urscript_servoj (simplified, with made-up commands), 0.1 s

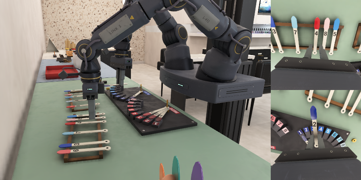R joints -16 40 -1 116 -38 31 28, 414 -100 91, 8 3 -100, 35 -94 0, 12. L joints 2 63 13 70 -39 56 16, 592 142 47, 0 0 -100, -21 -98 0, 24. Torso joints 533. Base. Camera 701 832 330, -35 -90 -27, -93 36 1
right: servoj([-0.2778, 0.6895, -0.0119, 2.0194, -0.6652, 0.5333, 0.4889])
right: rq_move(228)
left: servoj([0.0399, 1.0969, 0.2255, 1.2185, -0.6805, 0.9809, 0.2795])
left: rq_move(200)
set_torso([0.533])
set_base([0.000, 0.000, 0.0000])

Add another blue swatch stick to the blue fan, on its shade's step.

right: servoj([-0.3334, 0.6068, -0.0642, 2.2243, -0.7682, 0.4004, 0.5066])
right: rq_move(255)
left: servoj([0.0404, 1.0957, 0.2252, 1.2198, -0.6809, 0.9800, 0.2794])
set_base([0.000, 0.000, -0.0001])
